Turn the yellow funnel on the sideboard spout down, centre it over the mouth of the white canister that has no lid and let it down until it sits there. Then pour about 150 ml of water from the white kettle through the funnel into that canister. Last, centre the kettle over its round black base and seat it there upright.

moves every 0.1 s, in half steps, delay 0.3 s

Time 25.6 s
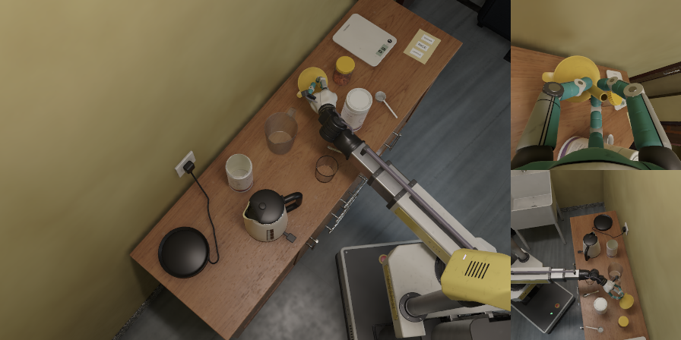C570 R546888469486538591591468527013t500485646i509505645m485509646e572864395

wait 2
R500502500
R500512500e500512500
R500526500e500526500
R500542500t499511494i495497497m512487491e500538500
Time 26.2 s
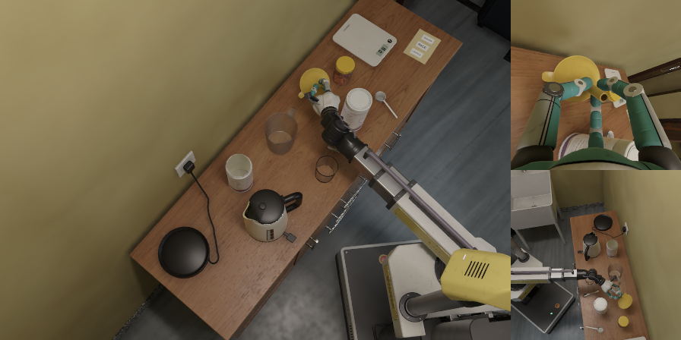C570 R547887468487537592592469526012t500485646i509505645m485509646e573865393

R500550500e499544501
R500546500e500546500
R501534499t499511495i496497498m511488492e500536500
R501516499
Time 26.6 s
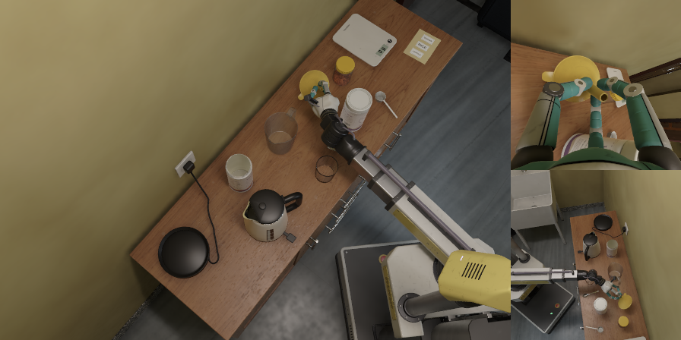C570 R547894468487538592591469526012t500485645i509505645m485508645e573872394

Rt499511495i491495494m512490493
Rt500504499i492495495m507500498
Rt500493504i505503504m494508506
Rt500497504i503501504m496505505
